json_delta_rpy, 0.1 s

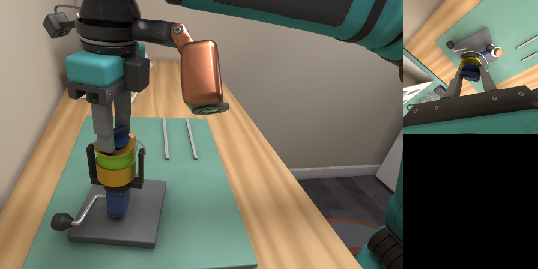R 799 -253 196, 0 0 -100, -68 -73 0, 40. Base. Camera 881 82 408, -49 -70 -52, -85 51 11

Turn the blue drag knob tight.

{"arm": {"rotation": {"roll": 0.0, "pitch": 0.0, "yaw": -12.0}, "grip": 0.26}}
